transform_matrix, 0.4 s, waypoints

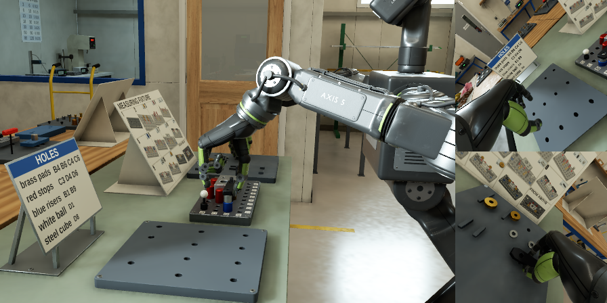R 493 -434 20, 0 0 -100, 100 0 0, 9, tips 15 28 124, 15 62 125, 6 44 69, -10 40 61, -21 40 55. L 423 384 156, 0 0 -100, -99 17 0, 28, tips 15 -17 124, 15 -77 125, 6 -43 75, -10 -40 66, -22 -39 60. Base. Camera 296 1172 399, 14 -96 -22, -99 -15 2
right matrix: -0.005 1.000 -0.002 0.493 1.000 0.005 -0.001 -0.434 -0.001 -0.002 -1.000 0.020; gripper: 0.009; thumb: 0.015 0.028 0.124; index: 0.015 0.062 0.125; middle: 0.006 0.044 0.069; ring: -0.010 0.040 0.061; little: -0.021 0.040 0.055
left matrix: -0.171 -0.985 0.000 0.423 -0.985 0.171 0.003 0.384 -0.003 0.001 -1.000 0.156; gripper: 0.028; thumb: 0.015 -0.017 0.124; index: 0.015 -0.077 0.125; middle: 0.006 -0.043 0.075; ring: -0.010 -0.040 0.066; little: -0.022 -0.039 0.060
base: 0.000 0.000 0.000

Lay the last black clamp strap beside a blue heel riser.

right matrix: -0.004 1.000 0.009 0.490 1.000 0.004 -0.001 -0.403 -0.001 0.009 -1.000 0.044; gripper: 0.000; thumb: 0.017 0.048 0.118; index: 0.018 0.043 0.118; middle: 0.006 0.044 0.066; ring: -0.010 0.041 0.058; little: -0.021 0.041 0.053
left matrix: -0.171 -0.985 0.000 0.423 -0.985 0.171 0.003 0.385 -0.003 0.000 -1.000 0.156; index: 0.016 -0.078 0.125; ring: -0.010 -0.041 0.065; little: -0.021 -0.039 0.060
